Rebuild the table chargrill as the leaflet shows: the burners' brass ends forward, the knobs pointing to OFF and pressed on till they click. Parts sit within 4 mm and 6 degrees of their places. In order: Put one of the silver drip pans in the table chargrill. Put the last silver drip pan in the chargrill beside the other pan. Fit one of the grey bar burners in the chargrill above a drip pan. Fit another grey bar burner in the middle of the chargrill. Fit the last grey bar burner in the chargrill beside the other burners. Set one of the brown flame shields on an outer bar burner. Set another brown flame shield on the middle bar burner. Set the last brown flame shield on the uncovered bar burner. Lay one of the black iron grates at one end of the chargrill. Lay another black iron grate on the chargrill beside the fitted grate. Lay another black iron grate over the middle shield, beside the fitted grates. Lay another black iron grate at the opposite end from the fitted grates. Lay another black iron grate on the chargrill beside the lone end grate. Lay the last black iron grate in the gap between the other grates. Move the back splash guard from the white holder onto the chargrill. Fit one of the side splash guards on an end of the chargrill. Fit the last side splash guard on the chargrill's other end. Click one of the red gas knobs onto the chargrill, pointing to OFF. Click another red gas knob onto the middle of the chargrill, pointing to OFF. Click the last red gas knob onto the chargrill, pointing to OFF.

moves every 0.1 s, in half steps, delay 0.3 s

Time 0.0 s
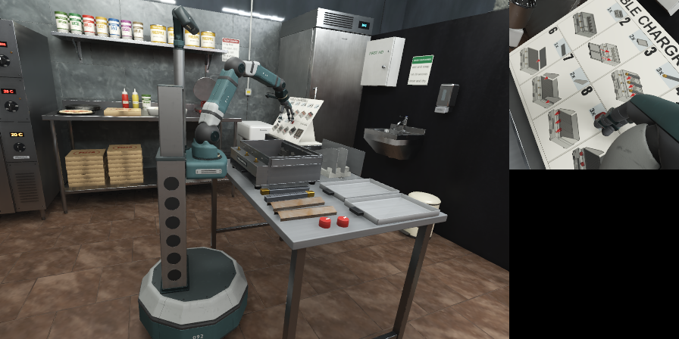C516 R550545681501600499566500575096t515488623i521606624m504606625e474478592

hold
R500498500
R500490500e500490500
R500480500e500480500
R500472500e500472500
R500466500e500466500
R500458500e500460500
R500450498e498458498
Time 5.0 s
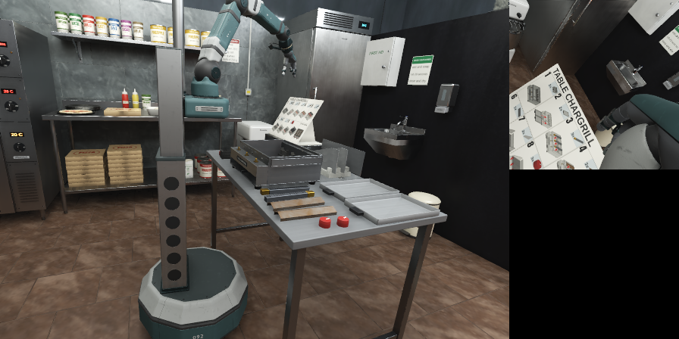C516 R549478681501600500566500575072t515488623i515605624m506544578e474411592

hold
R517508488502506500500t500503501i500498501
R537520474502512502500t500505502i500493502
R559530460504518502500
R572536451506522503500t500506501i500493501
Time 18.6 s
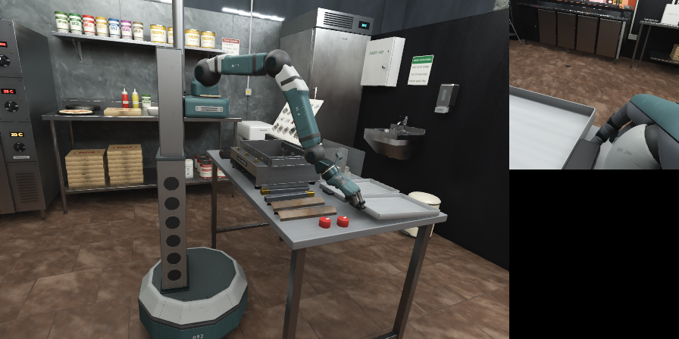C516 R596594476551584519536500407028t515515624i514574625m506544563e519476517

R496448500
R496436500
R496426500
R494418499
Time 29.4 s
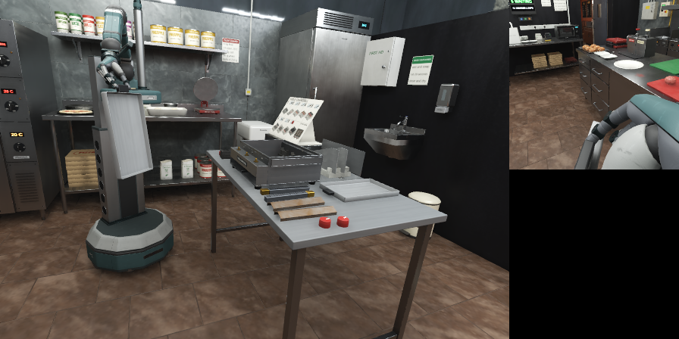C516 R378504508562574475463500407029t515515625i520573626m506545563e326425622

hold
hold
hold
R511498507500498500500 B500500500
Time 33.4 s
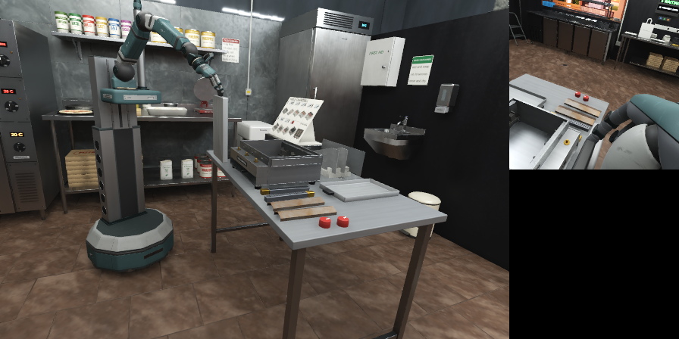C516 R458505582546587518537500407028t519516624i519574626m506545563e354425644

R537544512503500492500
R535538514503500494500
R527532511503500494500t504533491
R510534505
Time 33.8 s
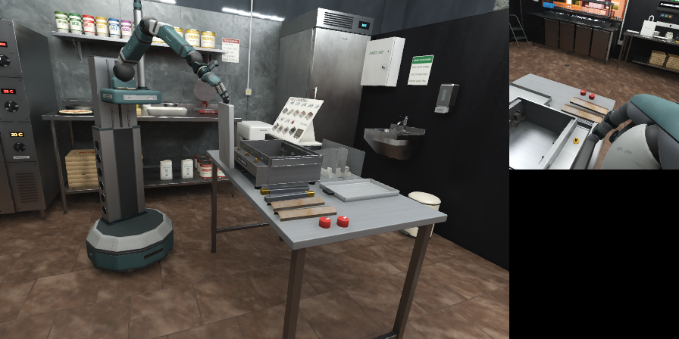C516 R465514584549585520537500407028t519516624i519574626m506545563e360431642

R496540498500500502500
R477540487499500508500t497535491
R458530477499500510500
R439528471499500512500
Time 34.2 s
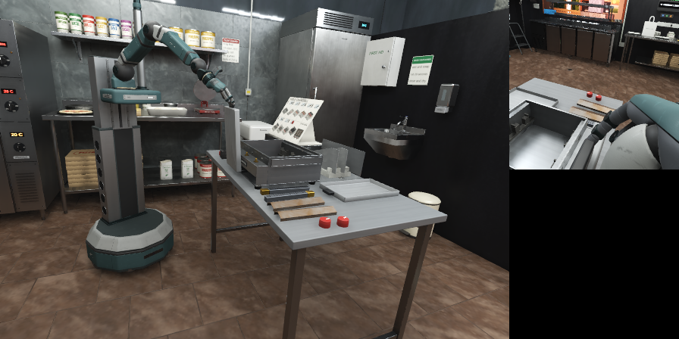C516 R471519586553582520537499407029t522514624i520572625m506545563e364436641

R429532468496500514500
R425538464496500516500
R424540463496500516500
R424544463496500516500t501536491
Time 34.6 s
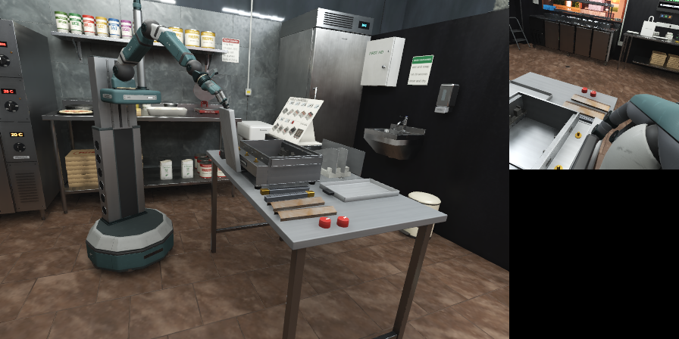C516 R463522583549585519537499407030t521514624i520572625m506545563e362434640

R425548464496500514500
R423540465495500511500
R423548471497500512500t505535491
R430556476497500512500
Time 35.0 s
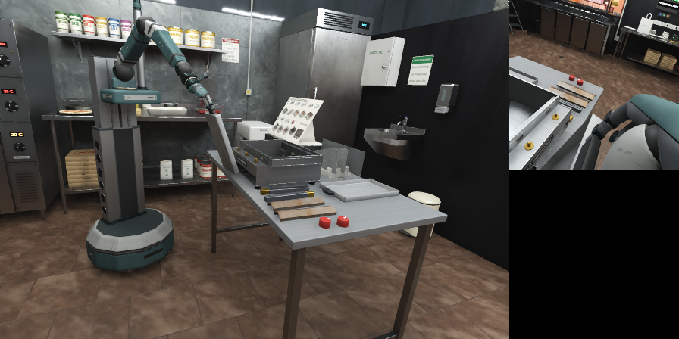C516 R447529577541590516537500407029t516514624i520572625m506545563e357431638

R434564479497498512500t506536491
R440574481499498512500
R445582484501498512500t502535491
R451590485501498512500
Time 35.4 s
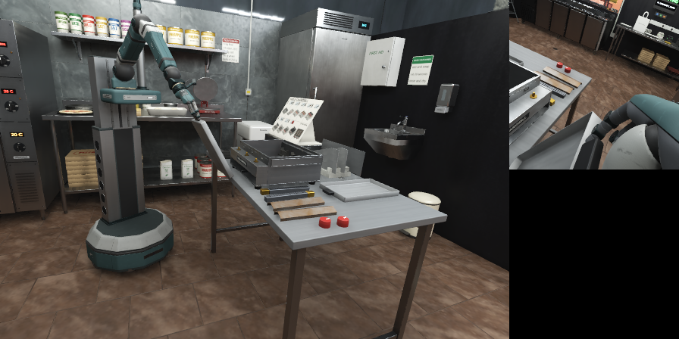C516 R432537570535593512536499407029t516514624i520572625m506545563e353430634

R459596489501498512500
R468600495503498512500
R478602498505496513500
R488604503505496511500
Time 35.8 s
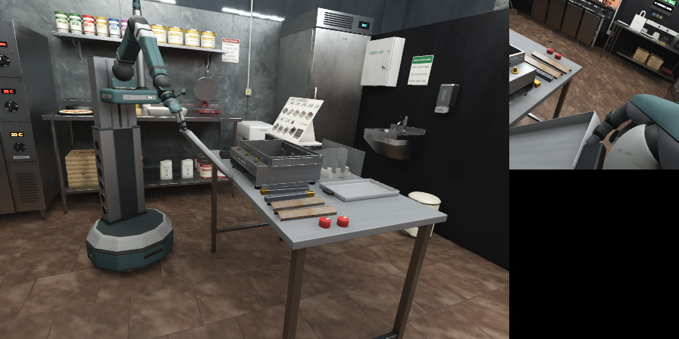C516 R418549565530595508536497407029t513514624i518571625m506545563e351434628

R495606506503496510500
R505608509t508536491i504471491
R514490502500500500500 B500500500
R527450507
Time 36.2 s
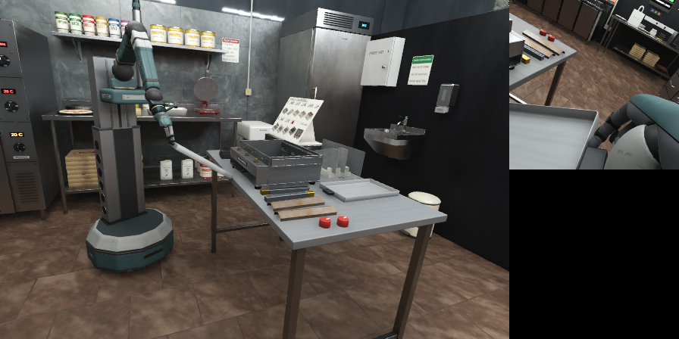C516 R407565560525596506535497406030t510513624i516571624m506545563e351443620

Rt503519494i502482493
R503502506
R500502496t502515495i501486495
R500504500t503517493i502484493
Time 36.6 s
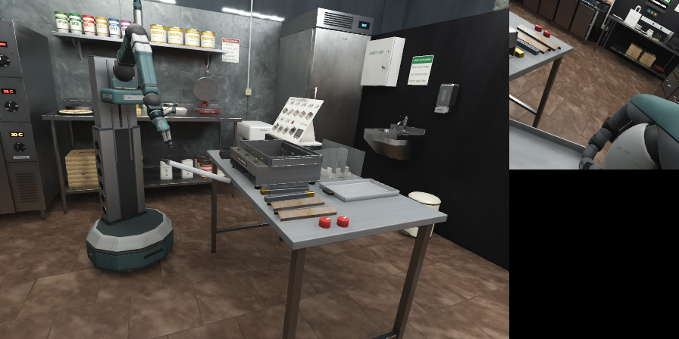C516 R406568559525597505534496406000t516540619i519550619m506545563e351445619

Rt504518492i503483492
R500500502m500500499
Rt501496504i498508505m500499511
R502500502t501496503i499509504
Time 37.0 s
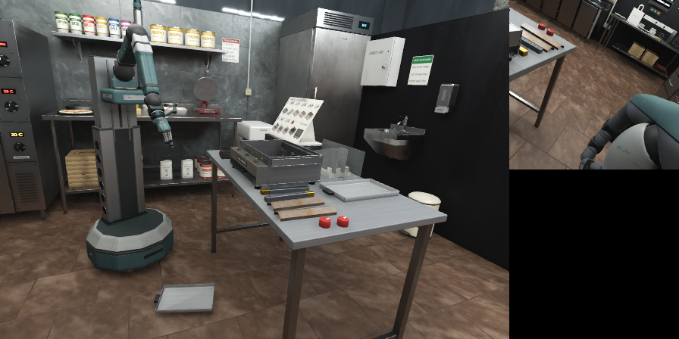C516 R406569559524597506535497406000t514541620i519549621m506545563e352445619

R504500504i500506503
Rt500501501i500499501
R496506500t500497501i499503501m500500501
R483520504502504498500i499503500
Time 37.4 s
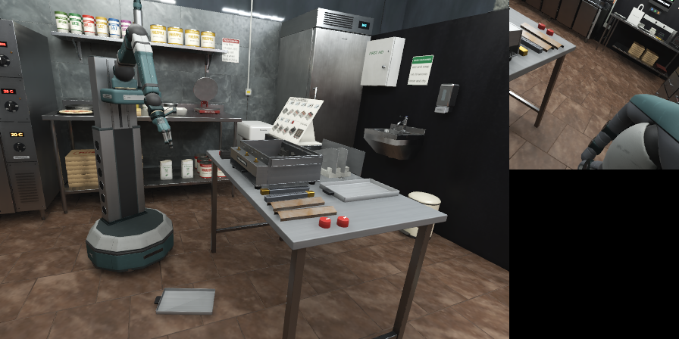C516 R406569559524597506535497406000t514538623i517554625m506543571e351445619

R469536509502508496500t501492500i499509499
R454554513503512494500t500493500i499508500
R444566516503514494500t500494500i499507500
R436574517503516492500t500490500i499510500
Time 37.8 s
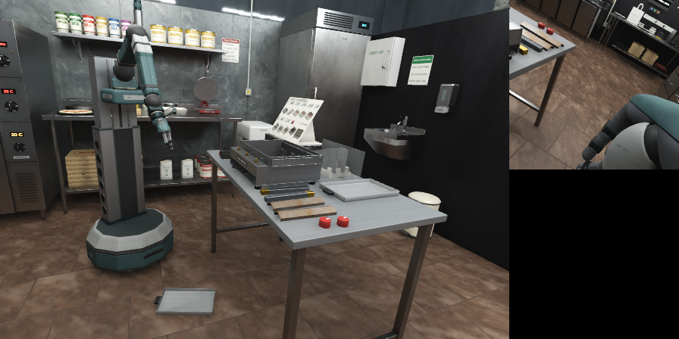C516 R405571560525597506534497406000t514536624i516557626m506544574e352446618

R434576517503518492500t501493500i500507500
R434576517503518492500t500487500i500513500
R434576517503518492500t500495500i500505500
R440568516503518494500t500487500i500512500
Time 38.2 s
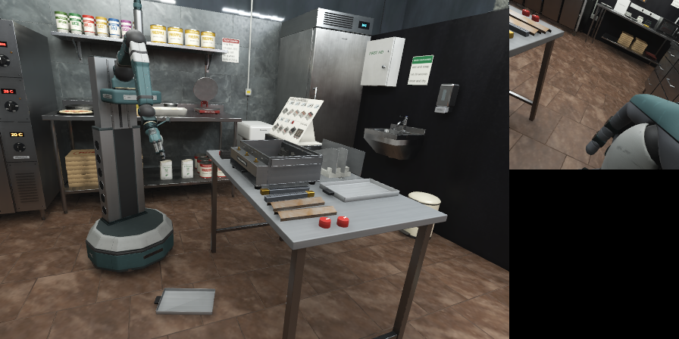C516 R394584563530595505523498403013t515527624i515567626m506544574e350453613

R448556512503514494500t500495500i500504500
R461542510502512496500t500490500i500509500
R473530507500508498500
R488514503
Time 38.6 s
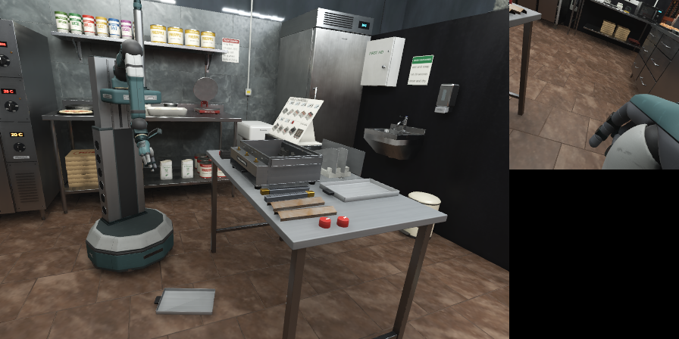C516 R381600567535593503510499401029t515516624i515578626m506544574e348465607

hold
R498498498500500500500
hold
R500500500
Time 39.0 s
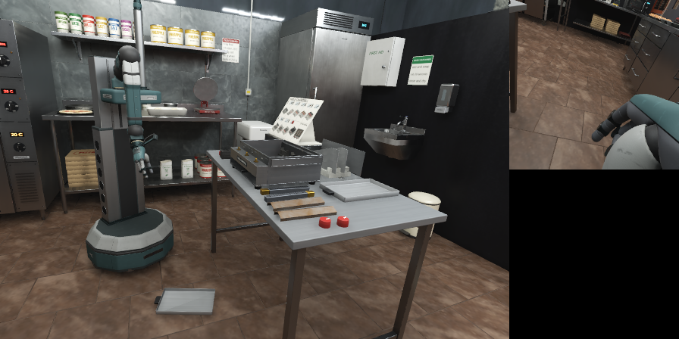C516 R375607569538593502504500400043t515507625i515586626m506544574e346472604

hold
R500502500
R500506500e500508500
R500514500e500514500
R500520500e500520500
R500526500e500526500
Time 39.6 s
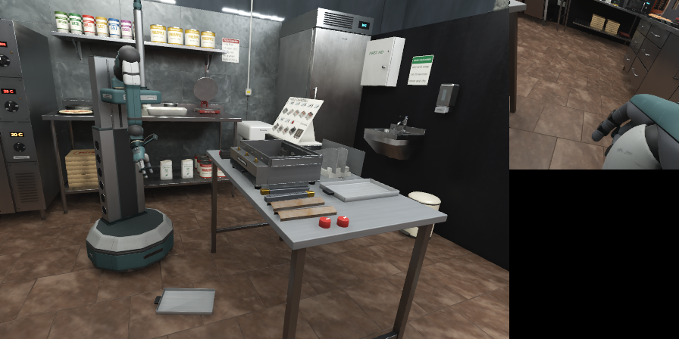C516 R375607568538593502504500400043t515507625i515587626m506544574e346472604

R500534500e500534500
R500540500e500540500
R500544500e500544500
R500548500e500548500
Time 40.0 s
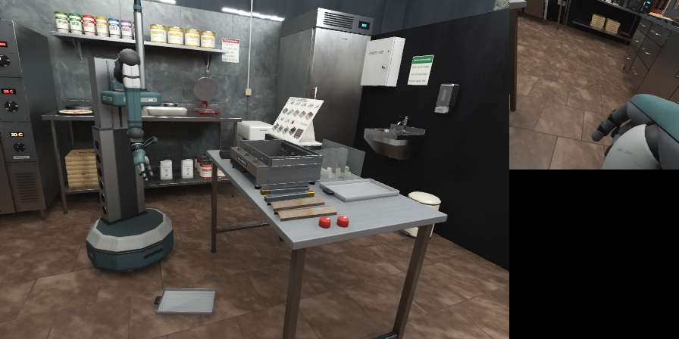C516 R375611568538593502504500400043t515507625i515587626m506544574e346476604

R500552500e500552498
R500546500e500546498
R500536500e500536500
R500536500e500536500
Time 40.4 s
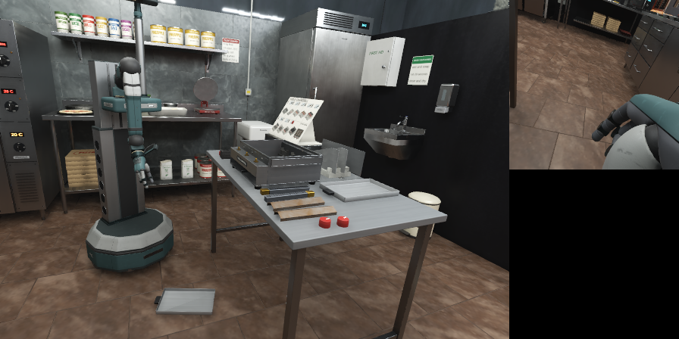C516 R375621568538593502504500400043t515507625i515587626m506544574e346486604

R500536500e500536500
R500536500e500534500
R498534500e500534500
R498532500e500532500
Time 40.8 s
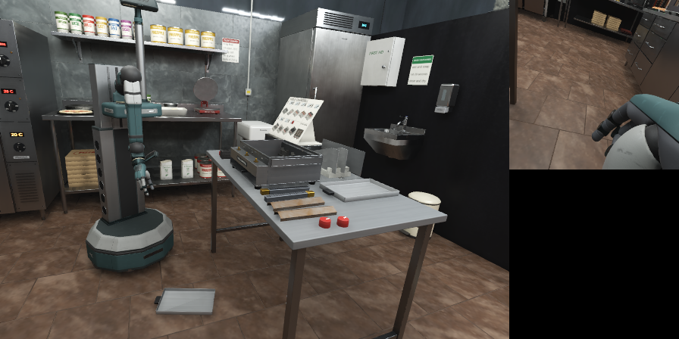C516 R375630568538593502504500400043t515507625i515587626m506544574e346495604

R500530500e500530500
R500530500e500530500
R500530500e500530500
R500530500e500530500
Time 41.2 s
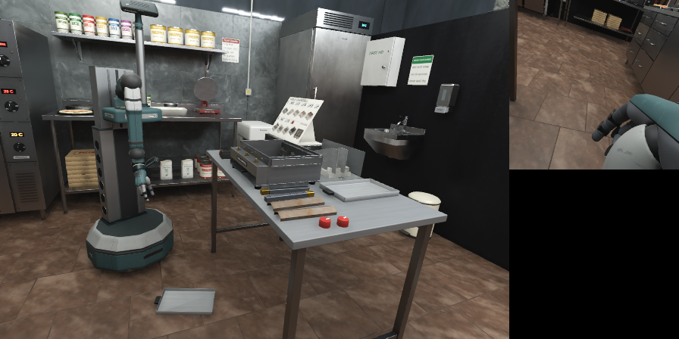C516 R375637568538593502504500400043t515507625i515587626m506544574e346502604

R500530500e500530500
R500530500e500530500
R500530500e500530500
R500528500e498526502
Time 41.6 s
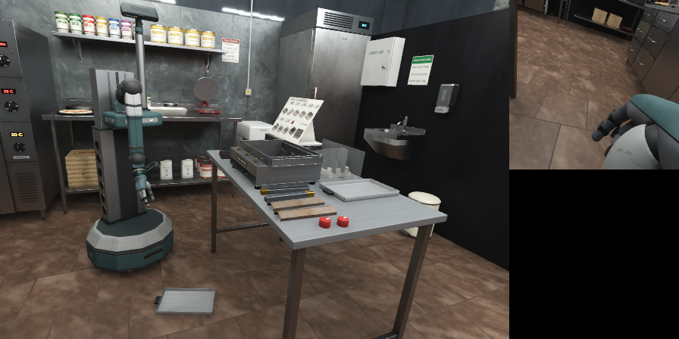C516 R375644568538593502504500400043t515507625i515587626m506544574e346509604

R500536500e500536500
R500536500e500536500
R500536500e500536500
R500538500e500538500
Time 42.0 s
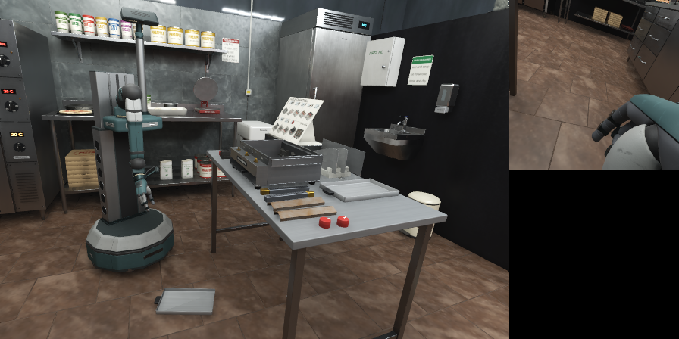C516 R375650568538593502504500400043t515507625i515587626m506544574e346515604

R500538500e500538500
R500536500e500536500
R500534500e500534500
R500532500e500532500
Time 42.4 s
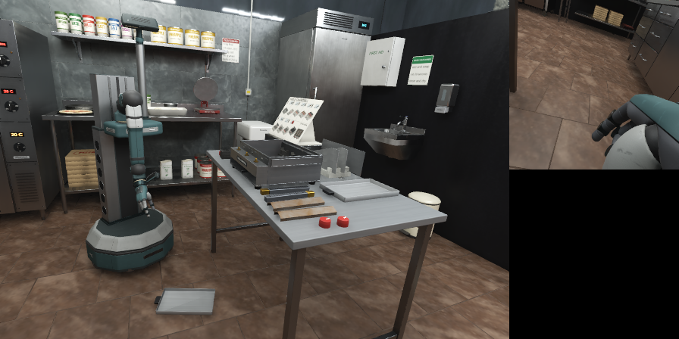C516 R375659568538593502504500400043t515507625i515587626m506544574e346524604

R500532500e500532500
R498534500e500534500
R500534500e500534500
R500534500e500534500
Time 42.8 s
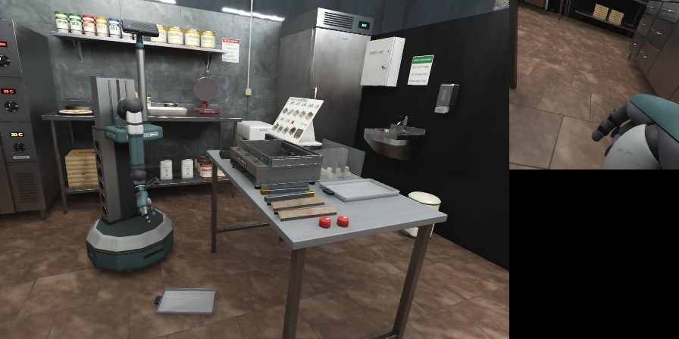C516 R375666568538593502504500400043t515507625i515587626m506544574e346531604

R500532500e500532500
R500530500e500530500
R500528500e500528500
R500530500e500530500
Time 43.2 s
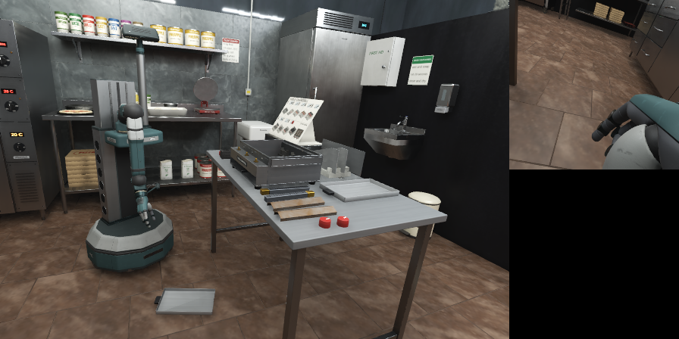C516 R375673568538593502504500400043t515507625i515587626m506544574e346538604

R500532500e500532500
R500534500e500534500
R500532500e500534500
R500532500e500532500
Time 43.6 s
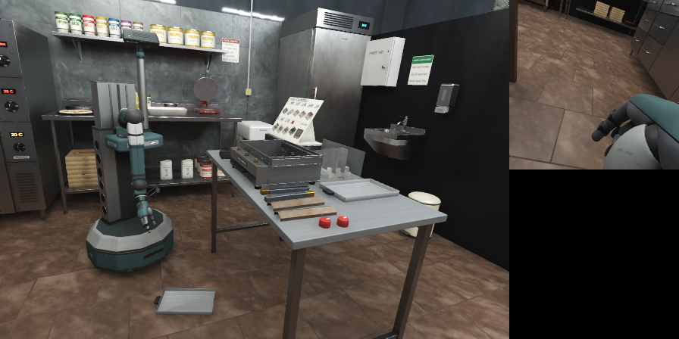C516 R375680568538593502504500400043t515507625i515587626m506544574e346545604

R500532500e500532500
R500532500e500532500
R498530500e498532500
R498536500e500536500
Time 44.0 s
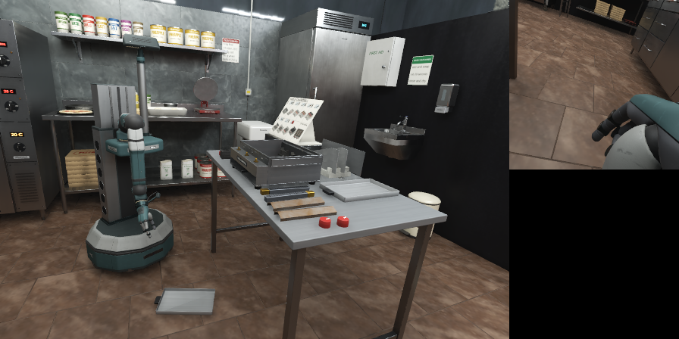C516 R375687568538593502504500400043t515507625i515587626m506544574e346552604

R500538500e500538500
R500536500e500536500
R500534500e500534500
R500532500e500532500
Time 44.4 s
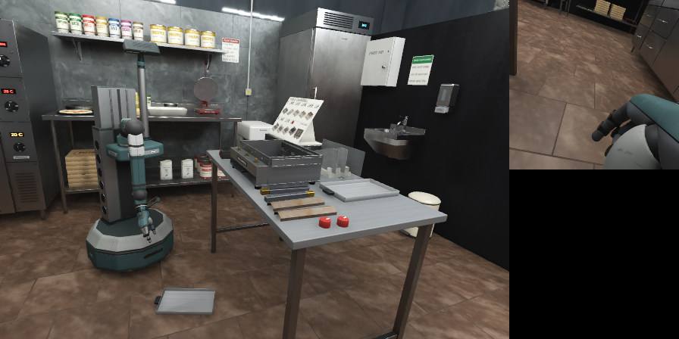C516 R375694568538593501504500400043t515507625i515587626m506544574e346559604

R500530500e500530500
R500526500e500526502
R500520500e498520502
R500512500
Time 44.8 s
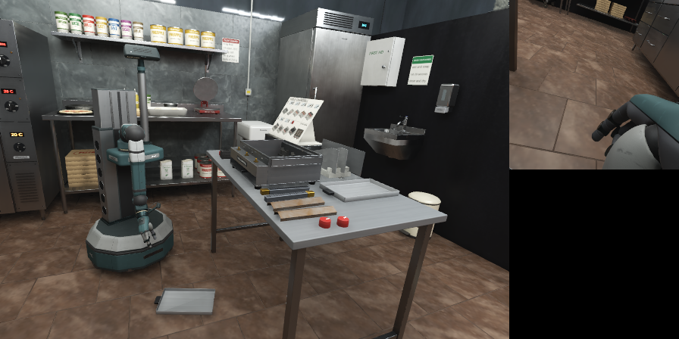C516 R375702568538593502504500400043t515507625i515587626m506544574e346567604

hold
R500504500
hold
hold
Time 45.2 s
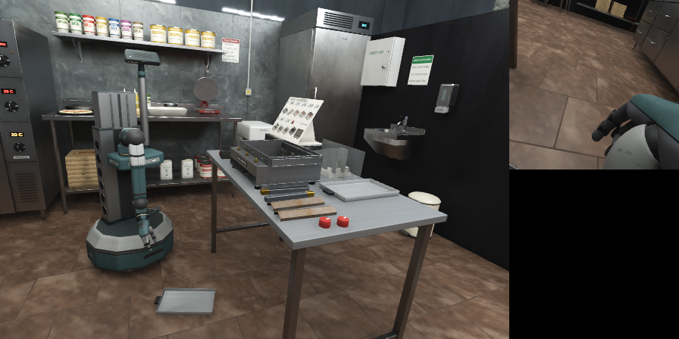C516 R375706568538593501504500400043t515507625i515587626m506544574e346571604

hold
Re500502500
R500506500e500506500
R500514500e500514500
R500524500e500524500
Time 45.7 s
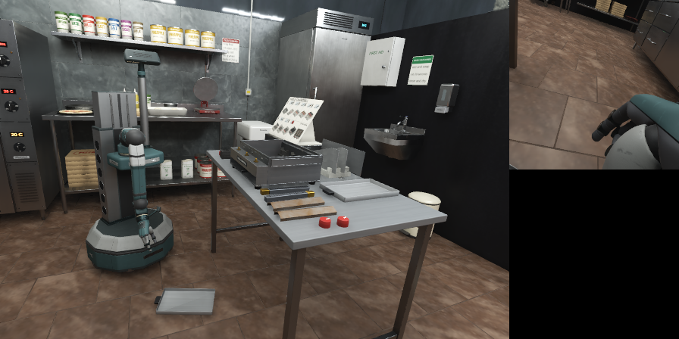C516 R375706568538593502504500400043t515507625i515587626m506544574e346571604

R500532500e500532500
R500540500e500540500
R500546500e500546500
R500550500e500550500
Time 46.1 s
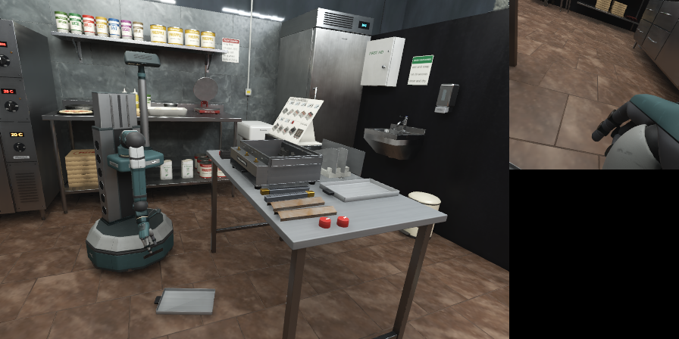C516 R375710568538593502504500400043t515507625i515587626m506544574e346574604

R500546500e500548500
R500546500e500546500
R500546500e500546500
R500544500e500544500
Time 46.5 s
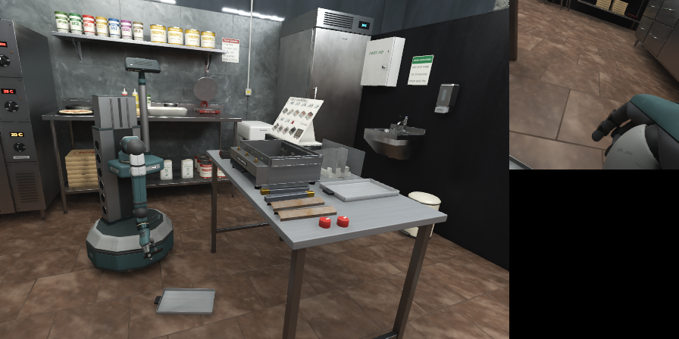C516 R375721568538593502504500400043t515507625i515587626m506544574e346584604

R500544500e500544500
R500544500e500544500
R500544500e500544500
R500544500e500544500
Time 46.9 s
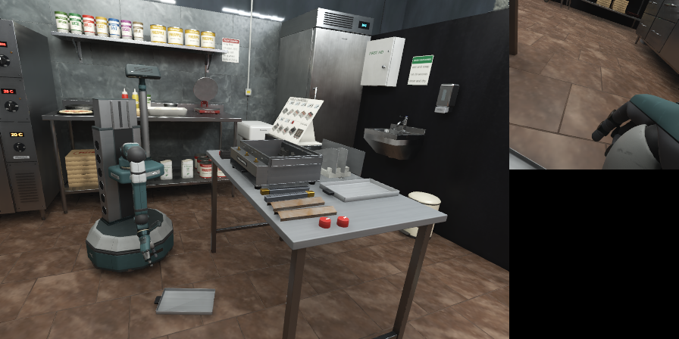C516 R375730568538593502504500400043t515507625i515587626m506544574e346594604

R498546500e500546500
R498546500e500546500
R500542500e500542500
R500538500e500540500
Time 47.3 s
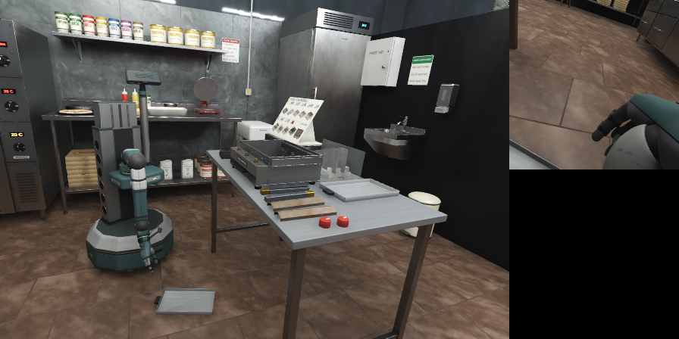C516 R375740568538593502504500400043t515507625i515587626m506544574e346604604

R500540500e500540500
R500540500e500540500
R500538500e500538500
R500540500e500540500
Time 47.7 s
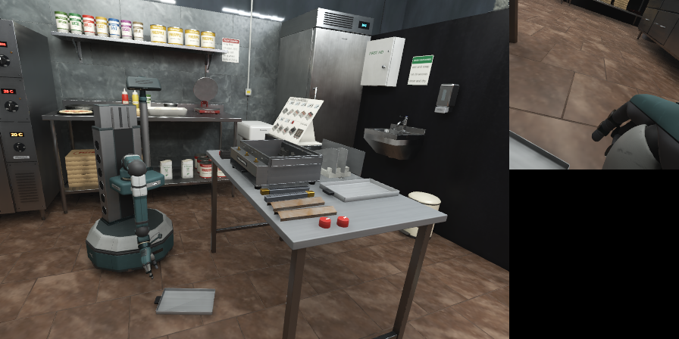C516 R375749568538593501504500400043t515507625i515587626m506544574e346613604

R500542500e500542500
R500542500e500542500
R500540500e500540500
R500540500e500540500
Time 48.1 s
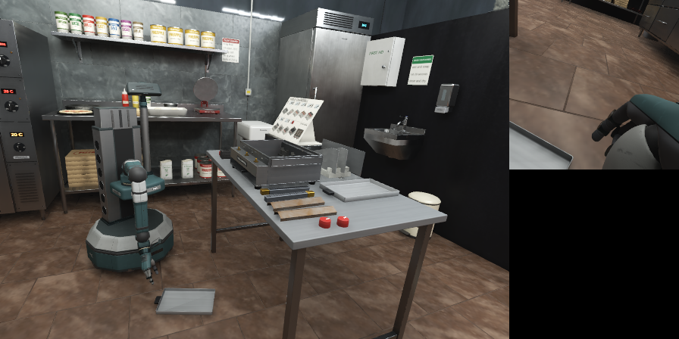C516 R375758568538593502504500400043t515507625i515587626m506544574e346622604

R500538500e500538500
R500538500e500538500
R500538500e500538500
R500536500e500536500
